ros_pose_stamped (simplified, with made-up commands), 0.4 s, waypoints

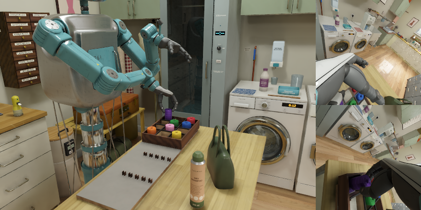R 394 162 105, 24 -20 -95, 76 65 5, 32, tips 15 23 124, 21 71 125, 4 70 125. L 464 165 394, 67 -59 -45, -48 -81 35, 96, tips 15 12 123, 21 -106 124, 4 -106 125. Base. Camera 922 -1004 551, -43 85 -31, 90 44 -2
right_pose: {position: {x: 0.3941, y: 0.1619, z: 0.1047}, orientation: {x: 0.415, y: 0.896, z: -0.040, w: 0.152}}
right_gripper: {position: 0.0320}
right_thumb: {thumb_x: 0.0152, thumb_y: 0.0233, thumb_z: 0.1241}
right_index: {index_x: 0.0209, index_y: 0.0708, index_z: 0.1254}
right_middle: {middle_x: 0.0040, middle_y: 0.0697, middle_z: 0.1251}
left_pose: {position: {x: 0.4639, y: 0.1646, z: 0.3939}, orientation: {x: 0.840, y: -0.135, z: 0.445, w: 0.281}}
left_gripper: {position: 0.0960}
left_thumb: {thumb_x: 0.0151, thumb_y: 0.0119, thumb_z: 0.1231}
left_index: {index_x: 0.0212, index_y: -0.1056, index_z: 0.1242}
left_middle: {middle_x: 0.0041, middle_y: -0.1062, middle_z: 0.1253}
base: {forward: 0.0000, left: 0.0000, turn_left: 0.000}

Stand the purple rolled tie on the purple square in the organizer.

right_pose: {position: {x: 0.3942, y: 0.1618, z: 0.0746}, orientation: {x: 0.414, y: 0.897, z: -0.039, w: 0.152}}
right_gripper: {position: 0.0183}
right_thumb: {thumb_x: 0.0162, thumb_y: 0.0372, thumb_z: 0.1211}
right_index: {index_x: 0.0204, index_y: 0.0620, index_z: 0.1233}
right_middle: {middle_x: 0.0041, middle_y: 0.0661, middle_z: 0.1240}
left_pose: {position: {x: 0.4639, y: 0.1648, z: 0.3941}, orientation: {x: 0.840, y: -0.138, z: 0.444, w: 0.280}}
base: {forward: -0.0002, left: -0.0005, turn_left: 0.000}
